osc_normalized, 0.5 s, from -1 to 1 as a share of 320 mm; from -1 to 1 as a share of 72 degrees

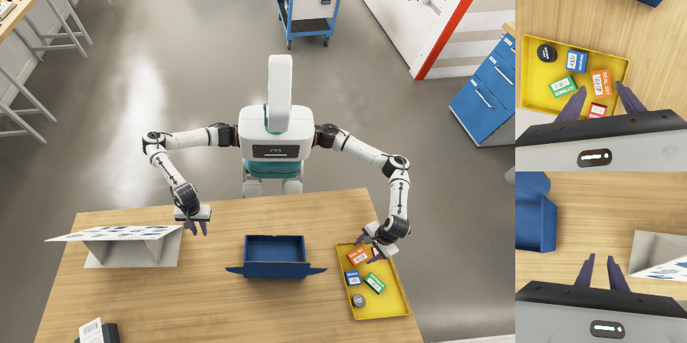R 477 -313 960, 17 0 -99, 0 -100 0, 30. L 525 369 884, 6 -13 -99, -89 -46 0, 72. Base. Camera 823 -41 1960, -54 -3 -84, -3 100 -2

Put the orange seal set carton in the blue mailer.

[0.000, 0.000, 0.000, 0.000, 0.000, 0.000, 0.53, -0.002, -0.001, -0.168, 0.000, 0.000, 0.000, -0.13, 0.000, 0.000, 0.000]
